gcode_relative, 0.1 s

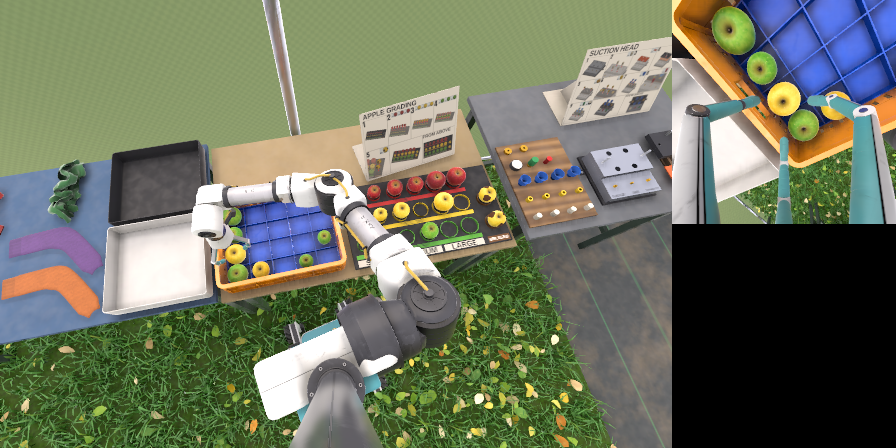R 482 193 142, 8 7 -99, -97 -22 -9, 82, tips 0 -48 200, 41 24 200, -41 24 200. Base. Camera 29 -24 1253, 33 -14 -93, -39 -92 0

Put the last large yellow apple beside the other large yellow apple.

G91 G1 X1.3 Y0.2 Z-10.7 A0.0 B0.0 C0.0 S82.8
